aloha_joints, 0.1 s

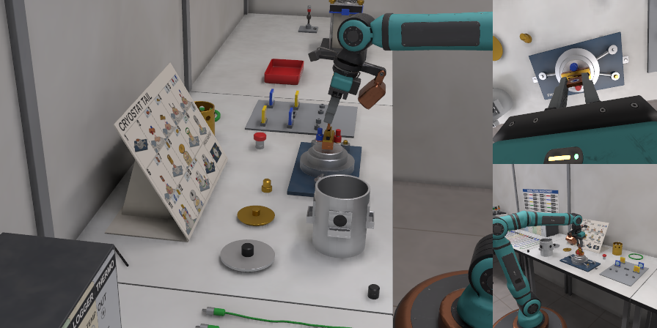R joints 34 -18 116 4 68 166, 454 -245 150, 24 -8 -97, -35 -94 0, 27. Camera 953 1374 827, -16 -89 -44, -99 17 1
[0.588, -0.317, 2.017, 0.065, 1.195, 2.897, 0.24]

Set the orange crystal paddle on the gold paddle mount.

[0.588, -0.316, 2.033, 0.066, 1.180, 2.896, 0.00]
